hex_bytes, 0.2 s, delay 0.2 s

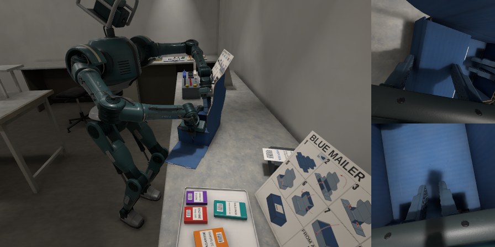R 38 531 845, 18 87 46, 94 -2 -34, 20. L 108 461 1003, 7 91 -41, -36 -36 -86, 64. Base. Camera 551, -2 47 88, 100 4 0

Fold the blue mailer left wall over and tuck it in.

800800800800800800D0880A7F0870978844852770800800800
